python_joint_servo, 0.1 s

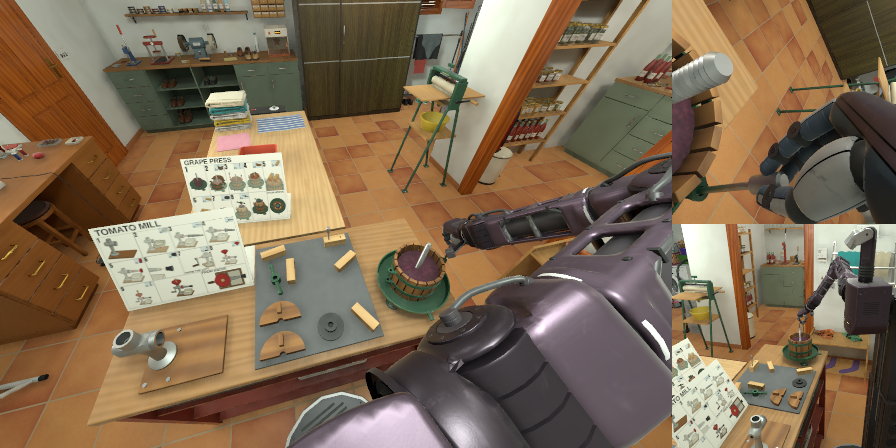R joints 22 107 -78 108 7 -29 91, 271 -570 1074, -13 -32 -94, 94 -34 -1, 6, tips 13 27 104, 21 45 105, 6 48 105, -9 36 47, -19 35 42. Torso joints 893. Base. Camera 116 -48 1613, 56 -37 -74, -55 -83 0
arm.servo_j([0.382, 1.866, -1.356, 1.882, 0.127, -0.507, 1.590])
arm.gripper.move(0.006)
arm.move_thumb(0.013, 0.027, 0.104)
arm.move_index(0.021, 0.045, 0.105)
arm.move_middle(0.006, 0.048, 0.105)
arm.move_ring(-0.009, 0.036, 0.047)
arm.move_little(-0.019, 0.035, 0.042)
torso.move(0.893)
base.move(0.000, 0.000, 0.000)

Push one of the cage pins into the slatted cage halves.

arm.servo_j([0.392, 1.860, -1.378, 1.865, 0.103, -0.495, 1.609])
arm.gripper.move(0.000)
arm.move_thumb(0.014, 0.037, 0.102)
arm.move_index(0.019, 0.039, 0.103)
arm.move_middle(0.005, 0.044, 0.103)
arm.move_little(-0.018, 0.035, 0.043)
